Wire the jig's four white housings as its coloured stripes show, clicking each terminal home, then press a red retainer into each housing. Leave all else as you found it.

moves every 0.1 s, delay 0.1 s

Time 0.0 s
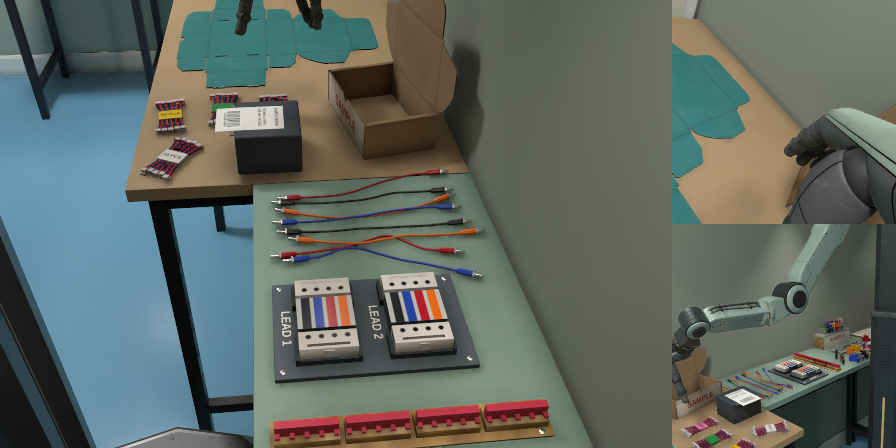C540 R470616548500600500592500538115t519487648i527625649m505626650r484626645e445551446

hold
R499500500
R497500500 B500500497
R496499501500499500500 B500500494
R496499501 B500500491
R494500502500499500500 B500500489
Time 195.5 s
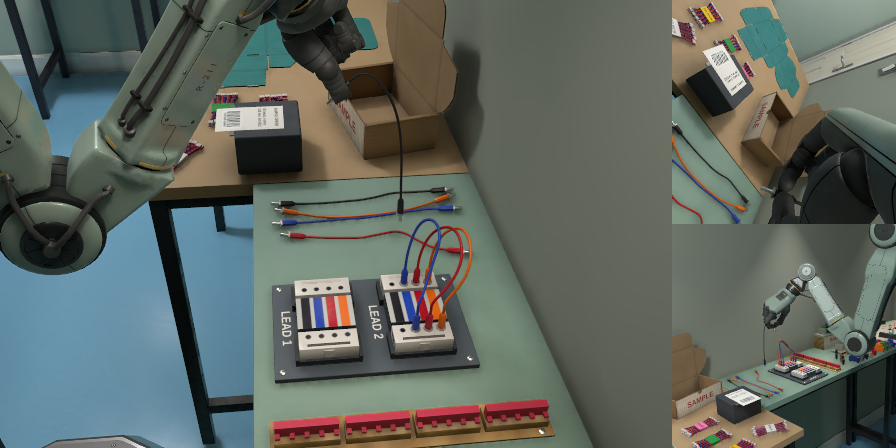C540 R501589428547588505490500600000t522544630i525565631m508554576r487551568e426599379

R501514504
R501516503
R501518503
R501520503
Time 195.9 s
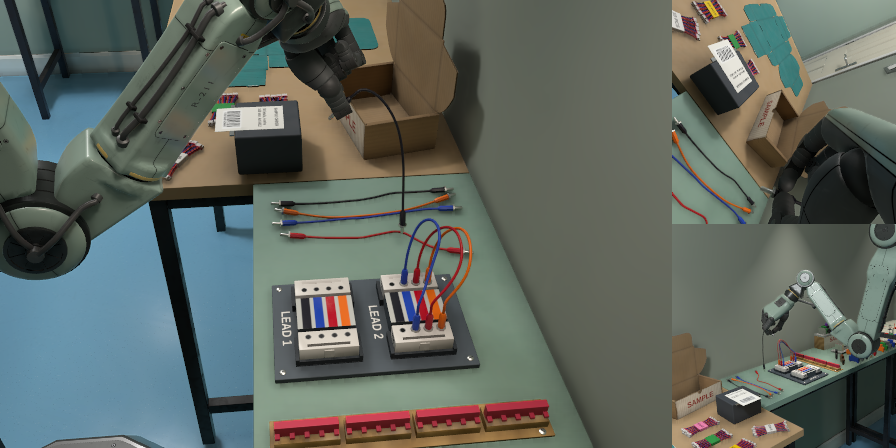C540 R502596429547588505490500600000t522544630i525565631m508554576r487551568e422600378

R500520501500500499500
R494520497500499498500
R486521492501498498500
R478522483502496499500
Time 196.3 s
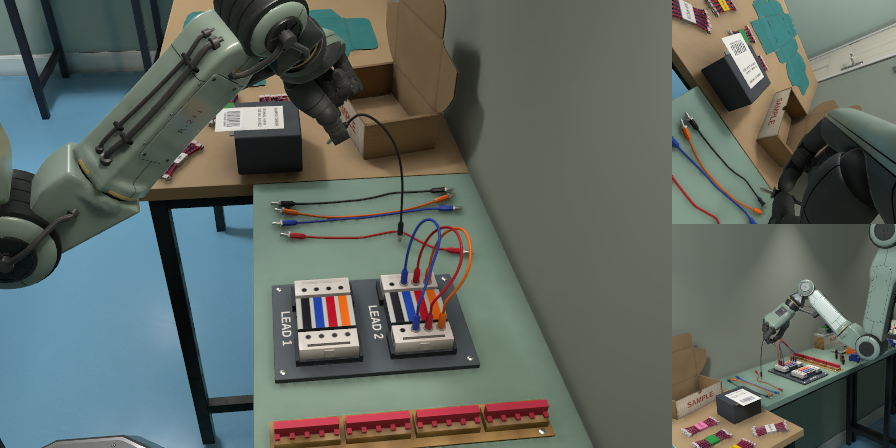C540 R499607429548587506489499599000t522544630i525565631m508555576r487551568e411602374

R473523473503493500500
R473522466503491500500
R477520462502492500500
R491519459502495497500
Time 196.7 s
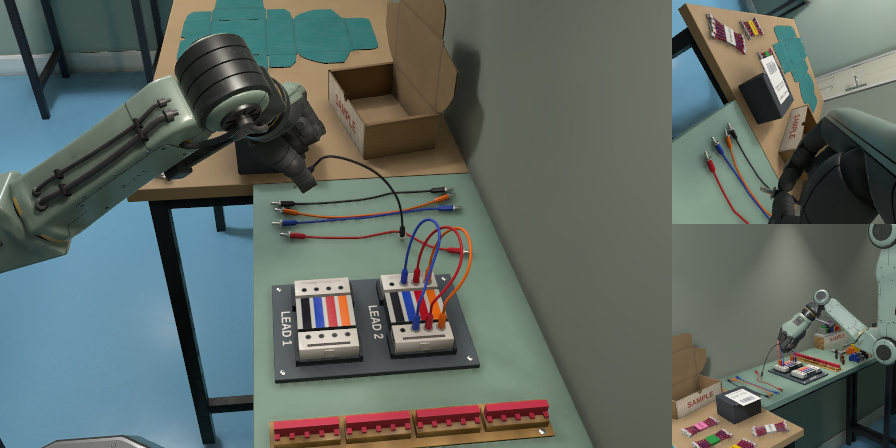C540 R489615417548587515479495598000t522544630i525565631m508555576r487551568e398602371

R505519457502498493500
R518519459502502490500
R527517464502505488500
R531515468501506487500
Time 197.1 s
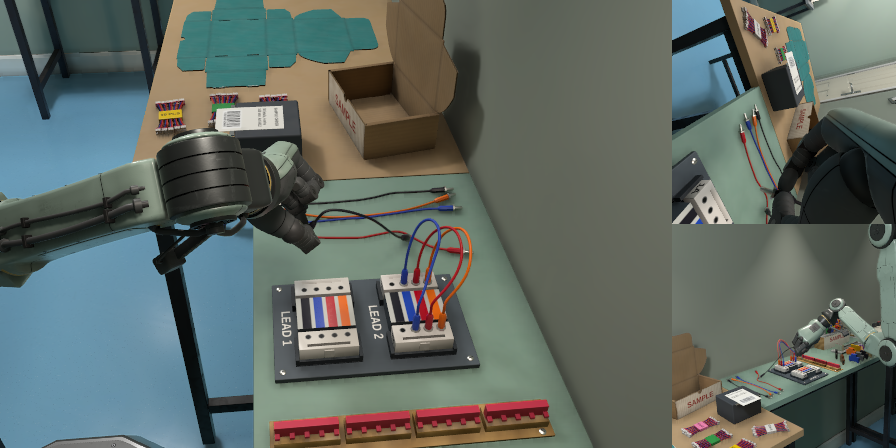C540 R493623399558579519477493597000t522544630i525565631m508555576r487551568e391602373

R534515471501507487500
R535516473501507487500
R535516474501507487500
R532516479500506488500
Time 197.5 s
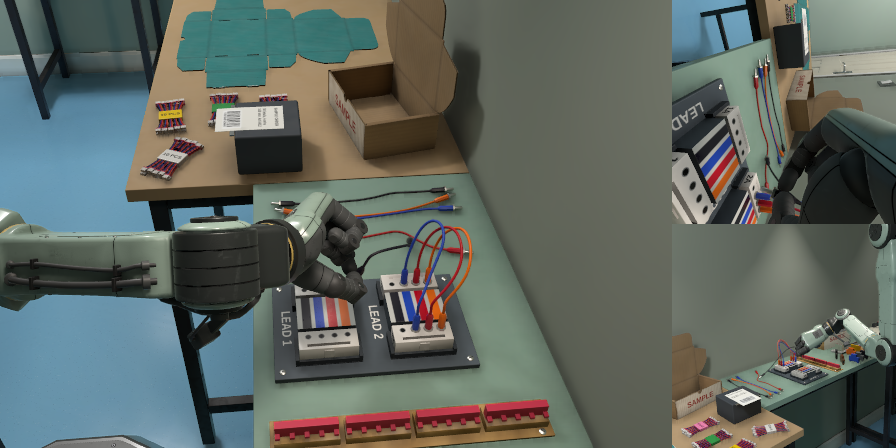C540 R509630386573566515485494599000t522544630i525565631m508555576r487551568e393602374

R528515485500504490500
R521511491500503494500
R513507496500502497500
R507503499500501498500
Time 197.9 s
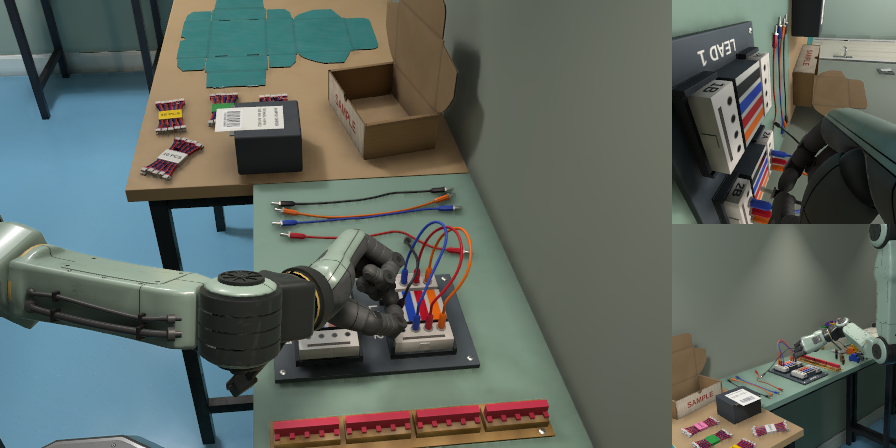C540 R520635381582557512490494599000t522544630i525565631m508555576r487551568e398602373

hold
hold
hold
R501502500500500497500
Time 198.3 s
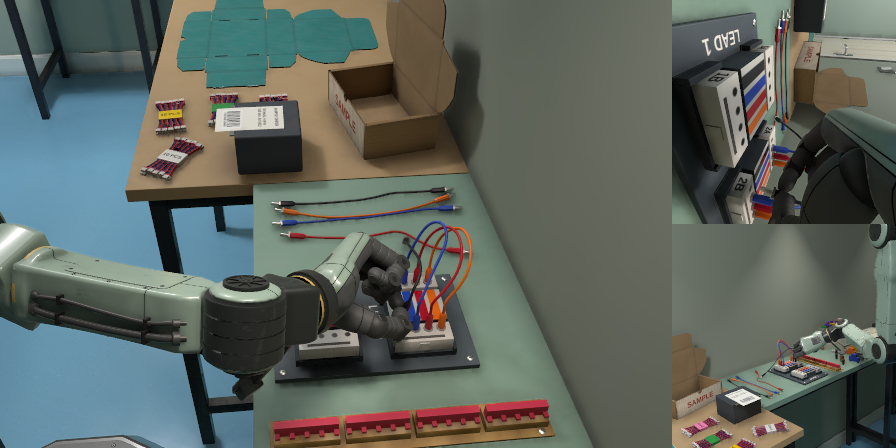C540 R521635380582556511490494599000t522544630i525565631m508555576r487551568e399602373

R502503501501500494500
R502503501502500493500
R502504500502501494500
R501504500
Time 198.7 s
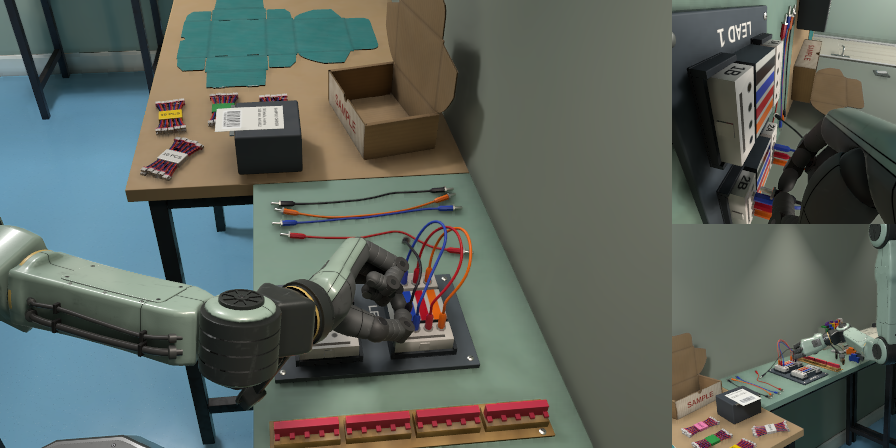C540 R522637381587548512490493599000t522544630i525565631m508555576r487551568e397602373

R500505500500500499500
R500505500
R500504500
R499503500
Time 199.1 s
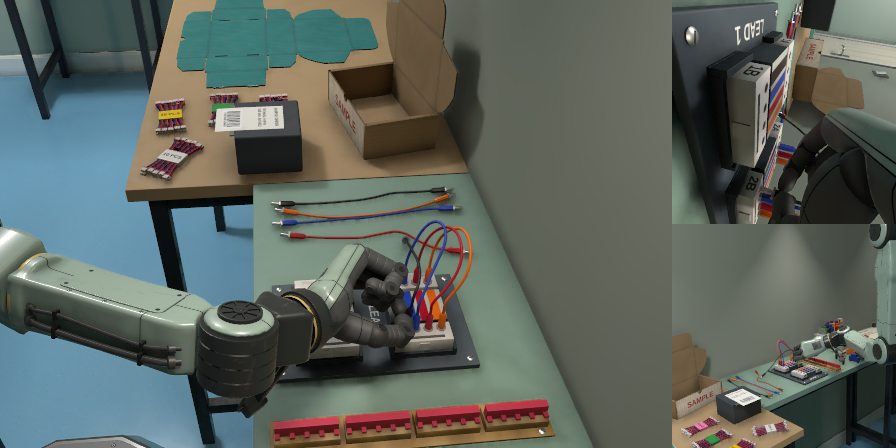C540 R522639381588547512490493599000t522544630i525565631m508555576r487551568e397602374

R498503499
R497503499
R497502499
R498501500
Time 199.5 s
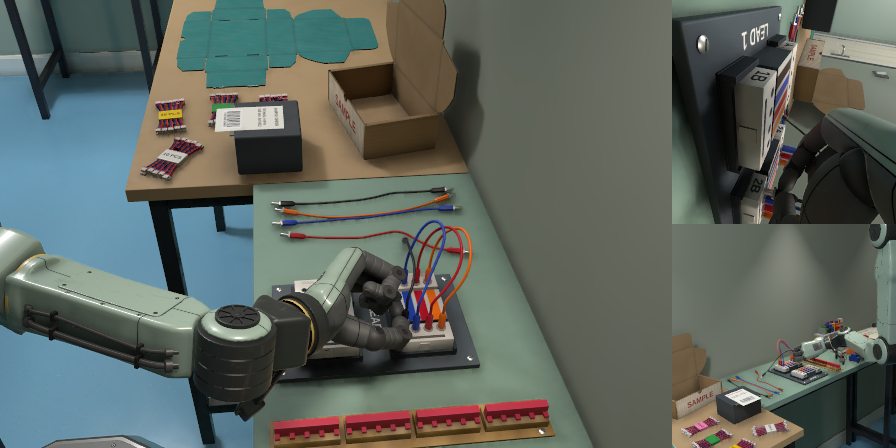C540 R521639380588547512490493599000t522545629i525565632m508555576r487551568e397602374

hold
hold
R499503500t503512493i502489493
R499505500t503519489i503483489m500499501r500500501
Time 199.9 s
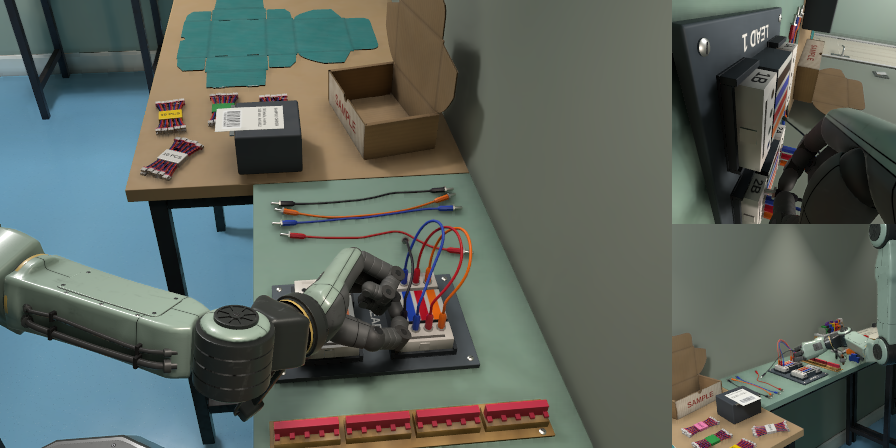C540 R521640380588547512490493599000t522545629i525565632m508555576r487551568e397602374

R499508500t504521487i504480487
R499509500r499500500
R499510500m500500499r500500499
R500512500
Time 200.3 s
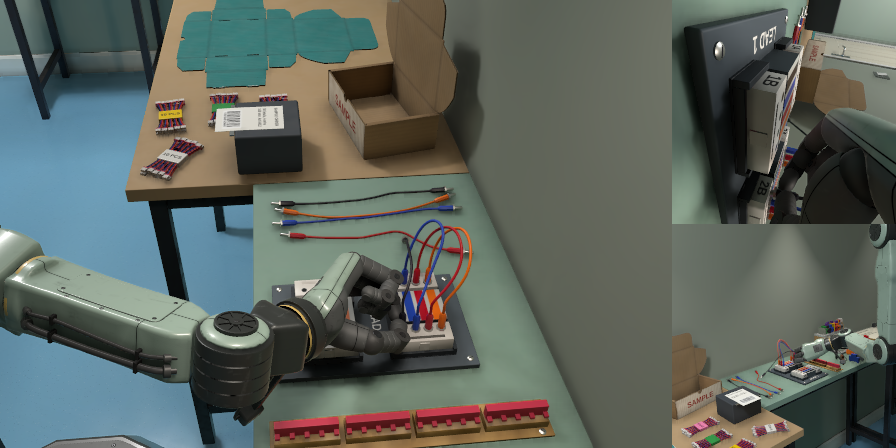C540 R521641380588546512490493599000t521545629i524566632m508554576r486551568e397602374

R500516500
R499515500
R499517501
R499518501
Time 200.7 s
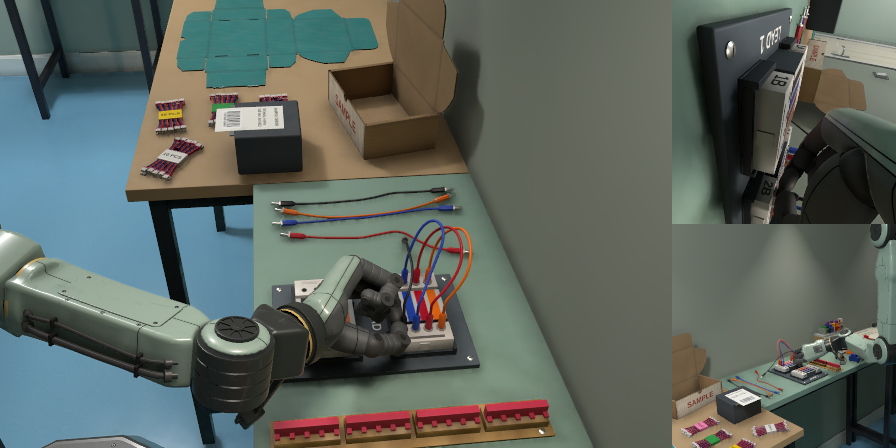C540 R521642380588545512490493599000t521545629i524566632m508554575r487551567e397602374

R499515501
R499510501
R499507501
R499504501
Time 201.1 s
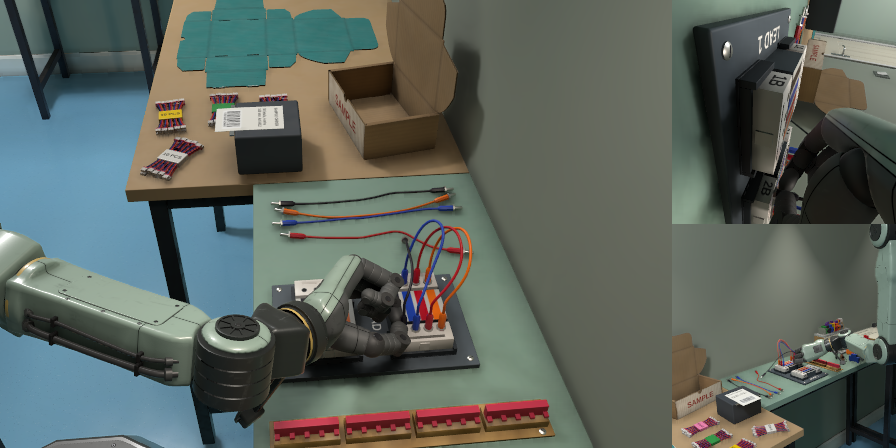C540 R521642380588546512490493599000t521545629i525566632m508554575r487551567e397602374

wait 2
R499503500t503516491i504484489
R499502500t501505497i501494497
R499501501t500499500i500501500
R498501500
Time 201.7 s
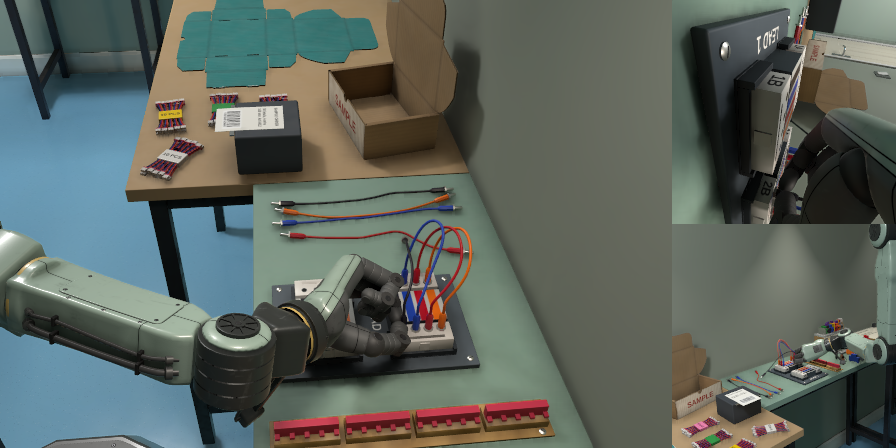C540 R521642380588547512490493599000t521545629i525566632m508554575r487551567e397602374

R494497499t500499500
R489490499499500502500t500498500i500501500
R484482500498501507500t500496500i499504500m500499503r500499502
R483478503497501511500t500493500i499507499m500499507r500499506
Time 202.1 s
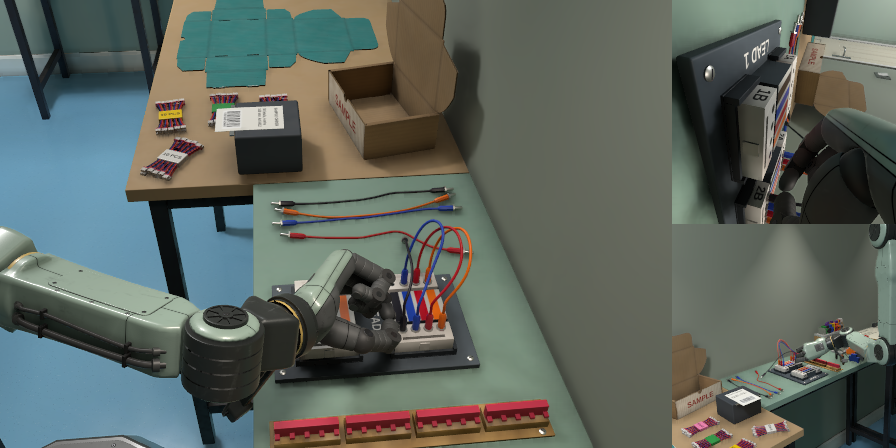C540 R517639380586550511490494599000t521543629i524567632m508554575r487551567e395602375

R489488510496503514500t501491501i499509499r500497509
R498500517495506515500t501489502i499510499m500500507r500498508
R503504521495508514500t501489501i499511499m500500507r500499506
R504502524496509514500t500490500i499511499m500500506
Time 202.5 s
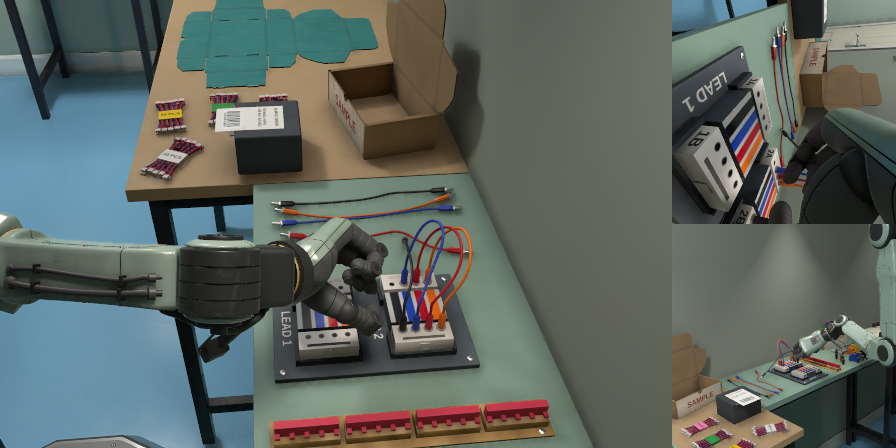C540 R513636385574567502498500600013t522533630i523578631m508552584r487548577e391602375

R502495527497511513500t499489502i499511500m500500504r500500502
R500488529497512512500t496489509i498511507
R500483529497513511500t496489514i497511512r500500501
R502481527498514511500t499491514i498510516
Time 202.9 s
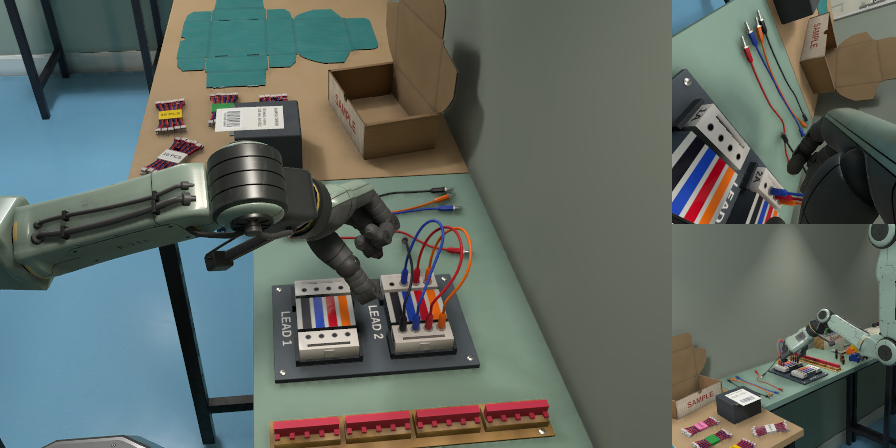C540 R513632398556581483518508598037t519517638i521594638m508552589r487548579e396602371

R504485521498514511500t502491510i499506512
R507491515498513511500t503489505i500508507
R509496510498513511500t502488502i500510502
R511499507498514511500i500510501
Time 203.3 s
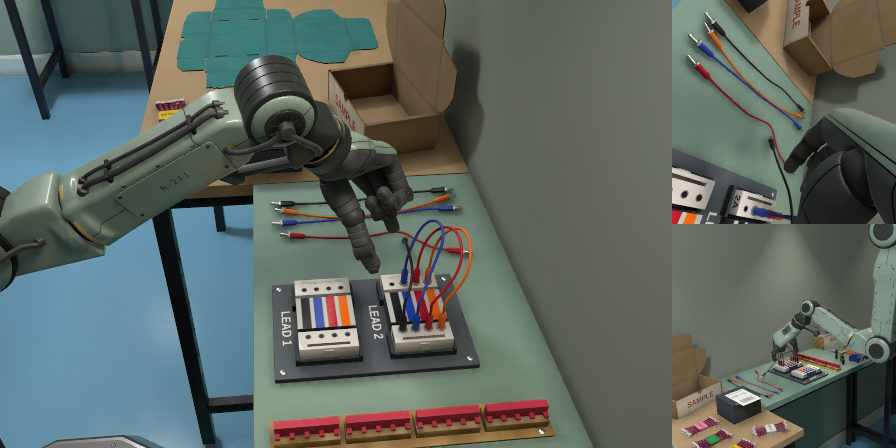C540 R514628404540587471534515593053t521506648i519604650m508552589r487549580e406602372

R511503504498514511500t500495500
R511506503499514510500t498498500
R510508502500514510500
R508510501501513509500
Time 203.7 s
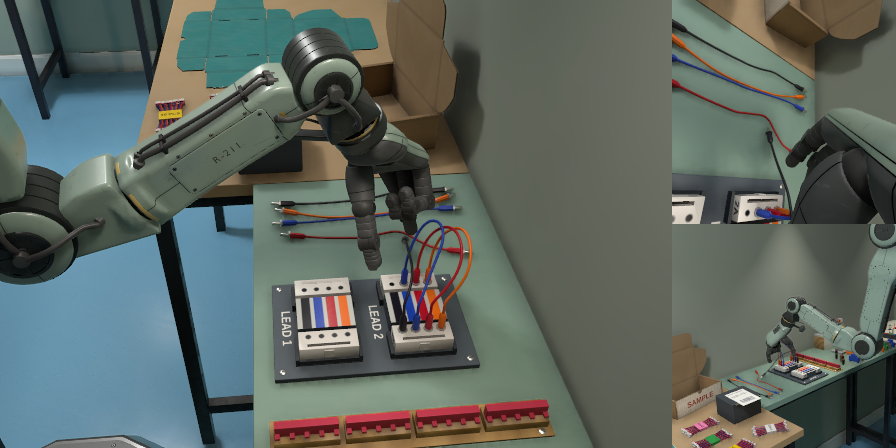C540 R518630406517591463550525583064t520499649i519612650m508552589r487549580e419601377

R504510500502510506500
R501508500501506503500
hold
R500500500501500500500
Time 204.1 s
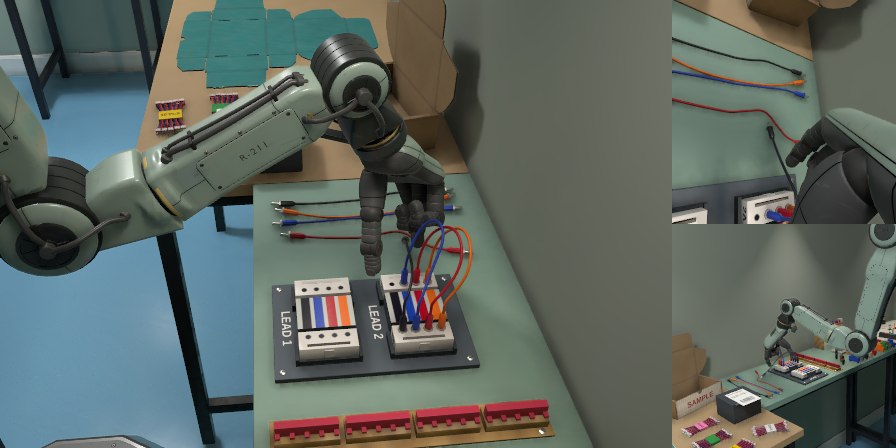C540 R519634406505593462559528576064t519499649i519612650m508552589r487549580e425599378

R500500500501500500500
hold
Rt500502500i500499500
R500495500499501500500t500505500i500496500
R501491502499503499500t500509500i500492500
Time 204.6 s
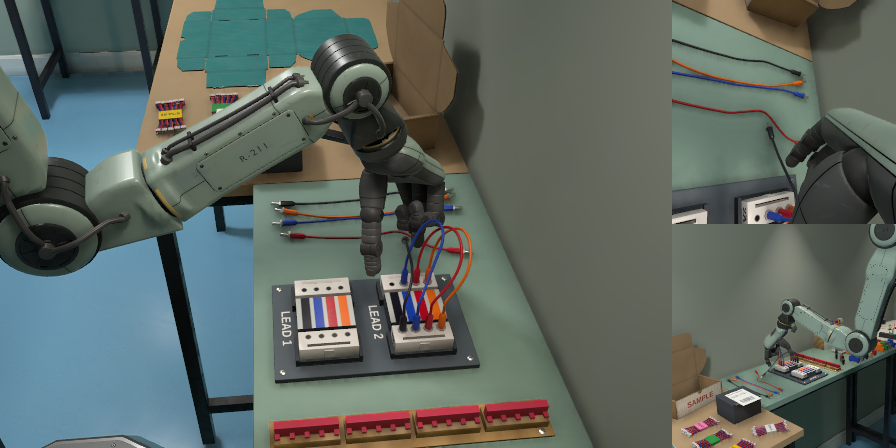C540 R519634406504593463559528576063t520500649i519612650m508552589r487549580e425599379

R503491507500506498500t500510500i500490499
R504493511500510498500t500510495i500489493
R505498513501512498500t501511488i501490488
R505503514501512497500t501510484i502491484
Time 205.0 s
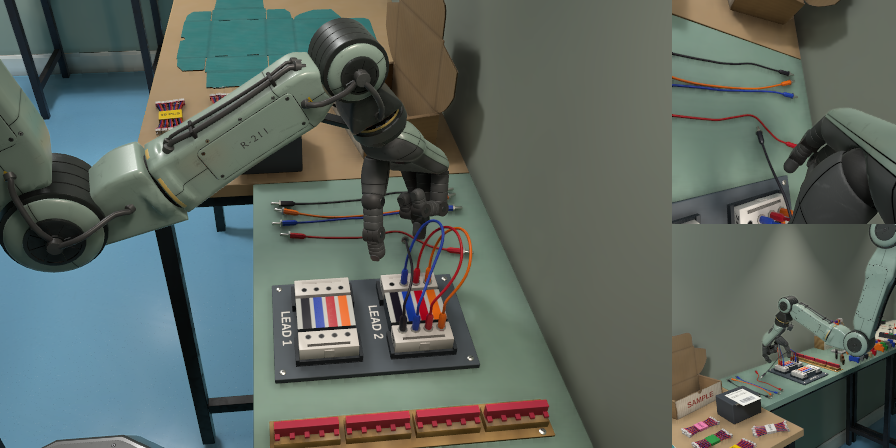C540 R520630409503593462566527570046t520511648i520600648m508552589r487549580e427599380

R505505514501512497500t501506487i502491486
R505506513501512497500t501506490i502491492
R504506511501512497500t501508495i501490497
R503506511501512497500t501510497i501490500
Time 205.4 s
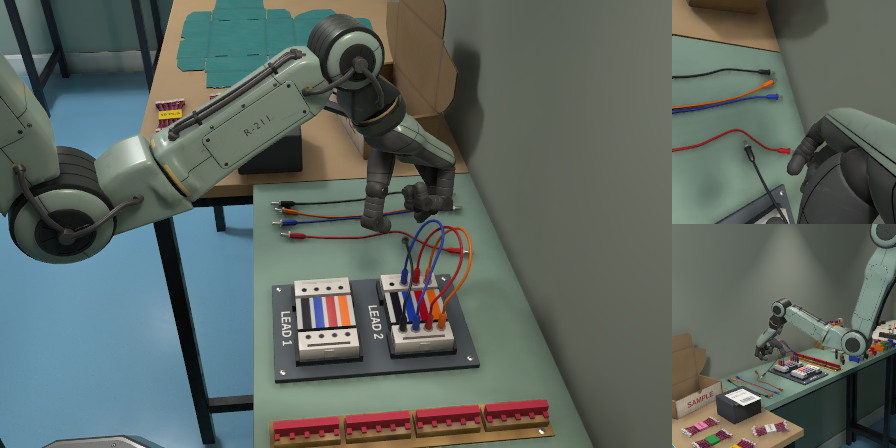C540 R523633416499593464581522554027t522523630i522586630m508552589r487549580e427599383

R503505509501512497500t500509499i501490500
R502505507501511497500i501495500
R501504504501511496500t500505500i500496500
R500503502502512496500i500499500
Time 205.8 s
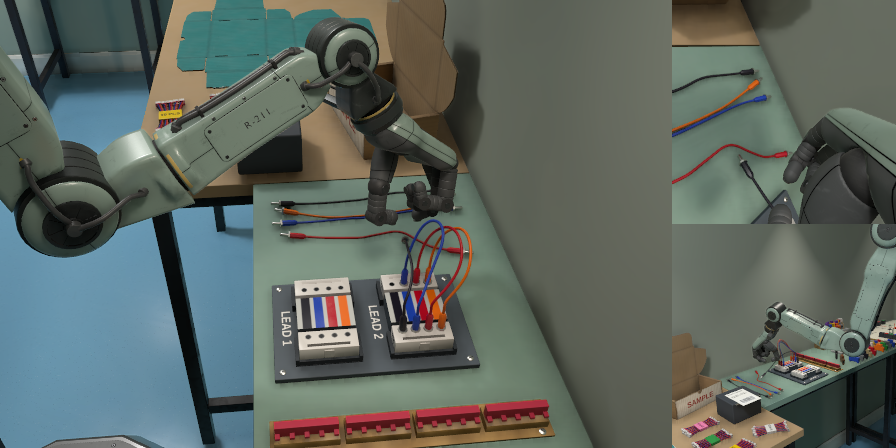C540 R524635419497594465589518541013t522532628i523576630m508552589r487549580e427598385

R499502502502512497500t501500499i501494498m500500499r500500499
R499501503501512497500t500498500i500499500m500500501r500499500
R500501503501512497500t500501500
R500501504502512497500t500504501r500500501
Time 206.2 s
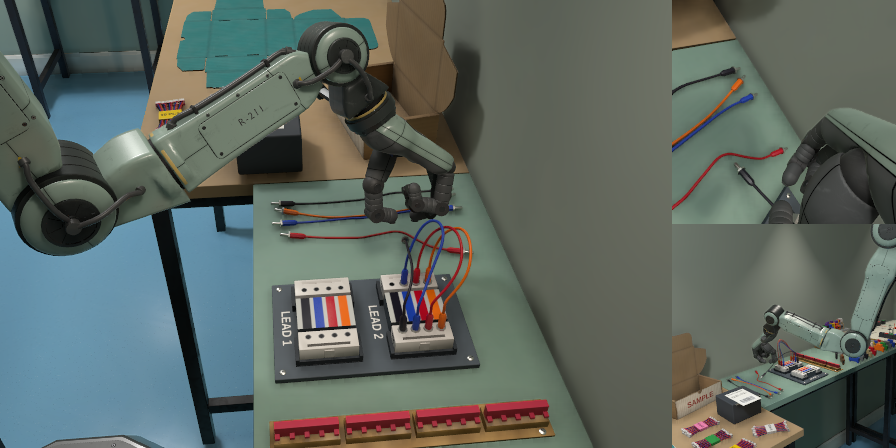C540 R523636420495595468596513523009t522534628i524572629m508552589r487548579e426598385

R500501505502512496500
R501501504501512496500t501506498i501494498m500500498r500501498
R501501505501511497500t500501500i500501500m499500500r500501500
R501501506501511497500r500500501
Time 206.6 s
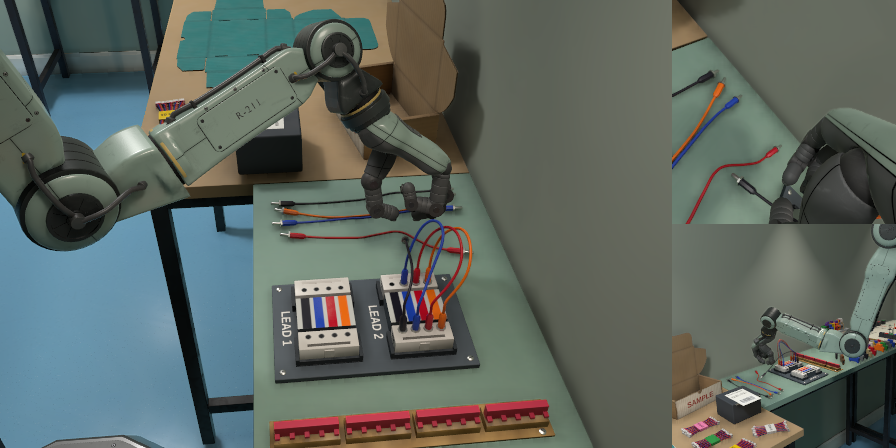C540 R523637422495596472600507505005t522538629i524573630m508552590r487549580e426598387

R501504505501512497500m500500501r500500501
R500507504501512497500
R500511502501510497500
R500513501501508497500
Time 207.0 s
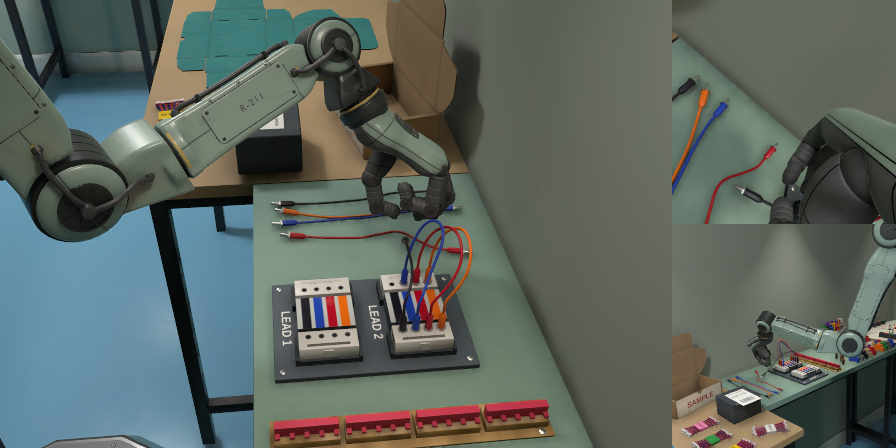C540 R524638425494597475599502487006t522538629i524575630m508552590r487549580e428597390

R500511500501505499500
R500507500500502500500
R500503500500501500500
hold
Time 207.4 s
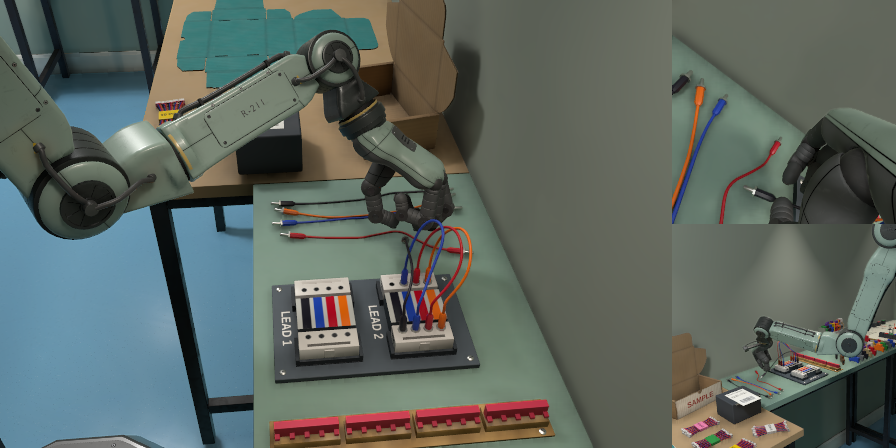C540 R524643425494597476598500478006t522538629i524575630m508552590r487549580e428597390

hold
R501504502
R502509504
R503511505500499499500
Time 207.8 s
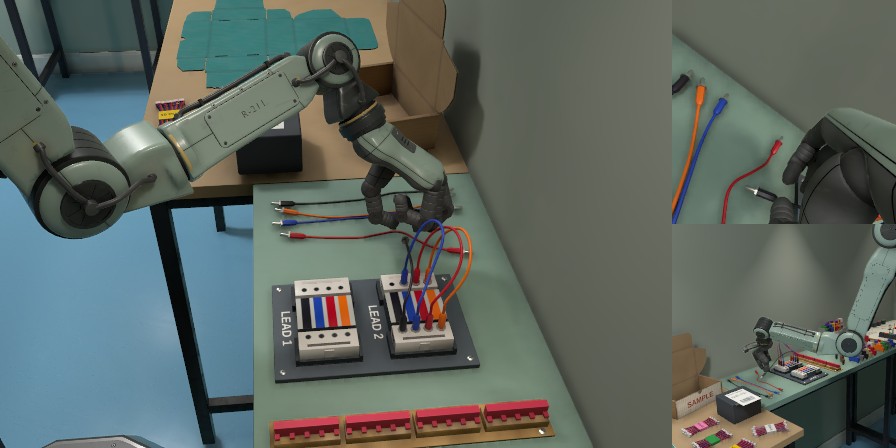C540 R524644425494597476598500478006t522538629i524575630m508552590r487549580e428597391

R502511504
R501509501
R500507497
R499505496
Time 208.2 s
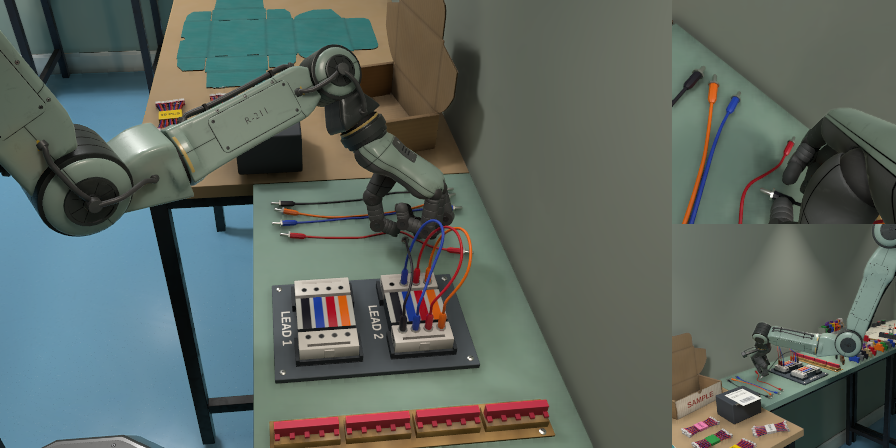C540 R525649427495597476598500479006t522538629i524575630m508552590r487549580e428597391

R499503497
hold
hold
hold
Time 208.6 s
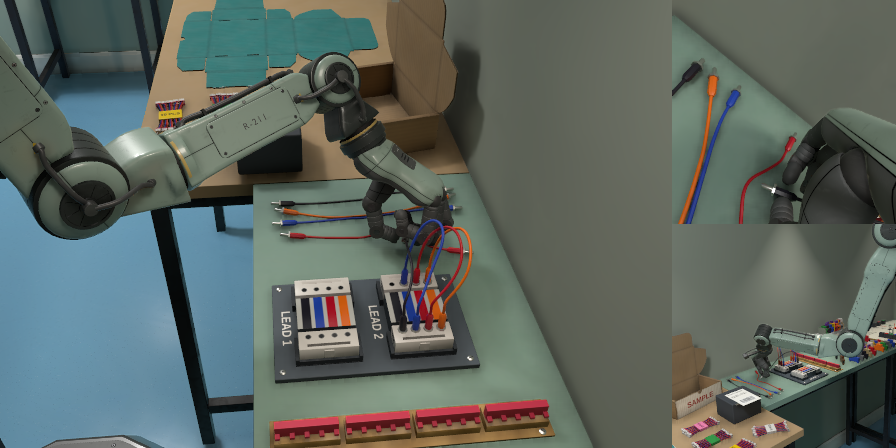C540 R525650426495597476598499479006t522538629i524575630m508552590r487549580e428597390

Rt500505500i500497500
Rt500506500i500495500
hold
Rt500503500i501495500
Rt500502500i501495500
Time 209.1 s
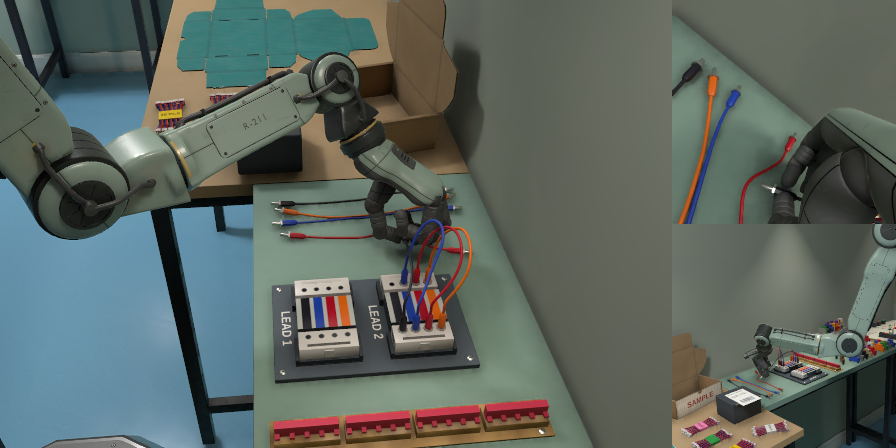C540 R525650426495597476598499479000t522544629i524570631m508552590r487549580e428597390

Rt500503500i501495500
Rt500503500i500495500
Rt500501499i500499499m500500499
Rt500502497i500498497m500500496r500500497
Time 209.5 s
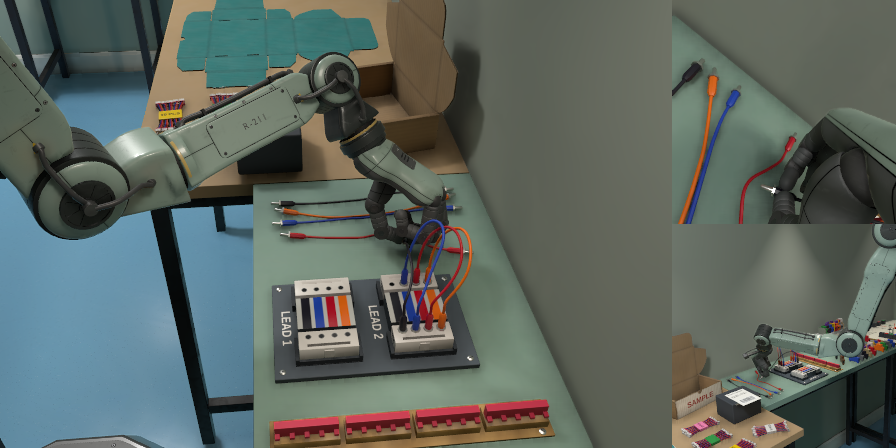C540 R525650426495597476598499479000t522545630i525566632m508552590r487549580e428597390

Rt501503497i501497497r500500496
Rt501505498i501495498m500500496
Rm500500496r500500497
Rt500503499i501496499m500500496r500500497
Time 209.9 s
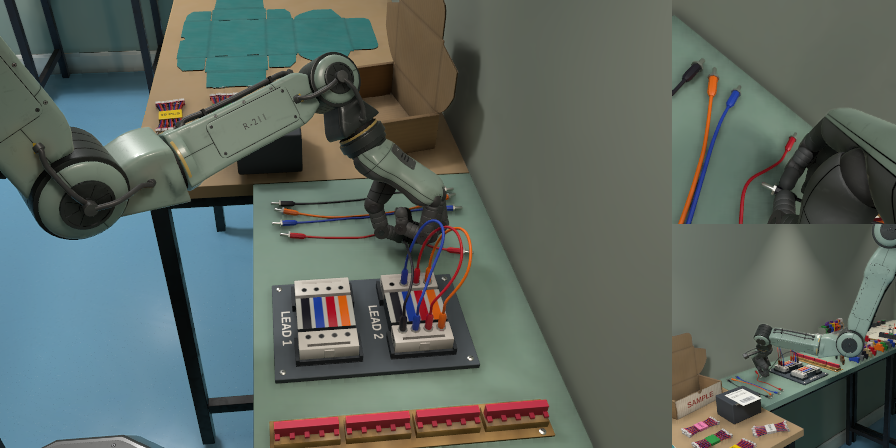C540 R525650426495597476598499479000t523545628i525566631m508553585r487549576e428597390

Ri500497499m500500496r500500497
Rr500501497
Rt500502499
hold
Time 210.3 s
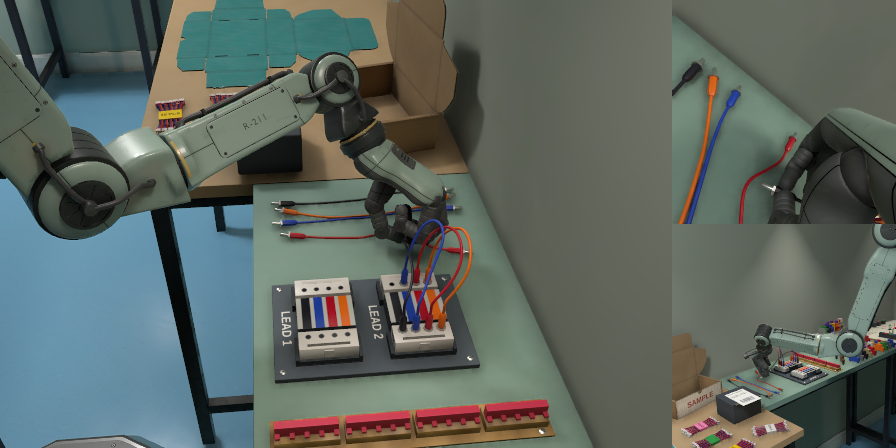C540 R525650426495597476598499479000t523545628i525566631m508553581r487549572e428597390

hold
R500497500
R500494500
R500491500m500500501r500500501
